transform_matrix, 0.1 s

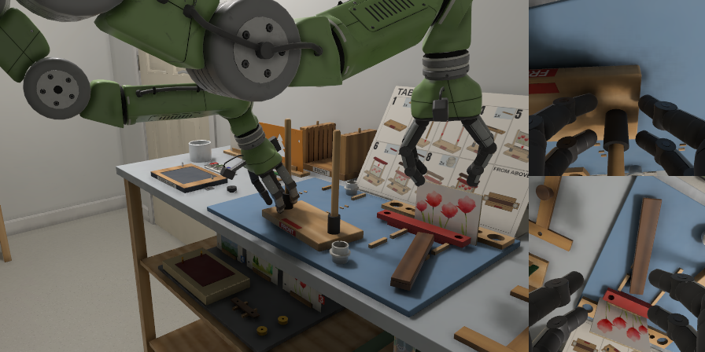R 548 -256 189, 19 0 -98, -46 88 -9, 57, tips 18 -36 146, 18 36 147, -18 36 146, -18 -36 146. L 521 106 54, 42 -8 -91, 20 98 1, 35, tips 19 26 146, 18 -25 147, -18 -26 146, -18 26 147. Base. Camera -61 -593 381, 58 76 -29, 79 -62 -2
right matrix: -0.869 -0.459 0.186 0.548 -0.468 0.884 -0.002 -0.256 -0.164 -0.089 -0.983 0.189; gripper: 0.057; thumb: 0.018 -0.036 0.146; index: 0.018 0.036 0.147; middle: -0.018 0.036 0.146; ring: -0.018 -0.036 0.146
left matrix: -0.886 0.204 0.417 0.521 0.190 0.979 -0.076 0.106 -0.423 0.012 -0.906 0.054; gripper: 0.035; thumb: 0.019 0.026 0.146; index: 0.018 -0.025 0.147; middle: -0.018 -0.026 0.146; ring: -0.018 0.026 0.147
base: 0.000 0.000 0.000

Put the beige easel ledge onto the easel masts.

right matrix: -0.726 -0.678 0.113 0.567 -0.683 0.731 -0.003 -0.277 -0.081 -0.079 -0.994 0.178; thumb: 0.018 -0.037 0.146; index: 0.018 0.037 0.147; middle: -0.018 0.037 0.146; ring: -0.018 -0.037 0.146
left matrix: -0.886 0.204 0.417 0.507 0.190 0.979 -0.076 0.109 -0.424 0.011 -0.906 0.066; gripper: 0.037; thumb: 0.019 0.026 0.147; index: 0.018 -0.026 0.147; middle: -0.018 -0.027 0.147; ring: -0.018 0.027 0.147
